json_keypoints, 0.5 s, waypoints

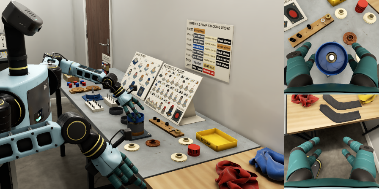R 477 -329 240, 60 22 -77, 34 -94 0, 56, tips 19 -36 131, 19 36 131, -19 36 131, -19 -36 131. L 424 481 117, 64 -4 -77, -6 -100 0, 100, tips 19 58 131, 19 -58 132, -19 -50 132, -19 49 133. Base. Camera 549 -1050 708, -6 95 -30, 100 7 0
{"right": {"points": [404.3, -355.0, 332.5, 463.7, -292.8, 240.6, 489.7, -364.7, 240.4], "thumb": [18.6, -36.5, 130.8], "index": [18.6, 36.2, 131.1], "middle": [-18.6, 36.0, 131.1], "ring": [-18.6, -36.4, 131.1]}, "left": {"points": [347.4, 486.2, 209.3, 420.6, 421.5, 117.5, 428.3, 540.9, 117.4], "thumb": [18.6, 57.7, 131.0], "index": [18.6, -58.1, 131.6], "middle": [-18.6, -49.5, 132.2], "ring": [-18.6, 49.1, 132.6]}, "base": [0.0, 0.0, 0.000]}

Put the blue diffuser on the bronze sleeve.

{"right": {"points": [404.0, -355.1, 332.3, 463.4, -292.6, 240.4, 489.4, -365.1, 240.2], "thumb": [18.6, -36.7, 130.8], "index": [18.6, 36.9, 130.8], "middle": [-18.6, 36.9, 130.9], "ring": [-18.6, -36.1, 131.3]}, "left": {"points": [346.4, 486.3, 195.7, 419.5, 421.6, 103.7, 427.3, 541.2, 103.9], "thumb": [18.6, 57.8, 131.6], "index": [18.6, -58.5, 131.5], "middle": [-18.6, -52.5, 133.2], "ring": [-18.6, 52.1, 133.6]}}
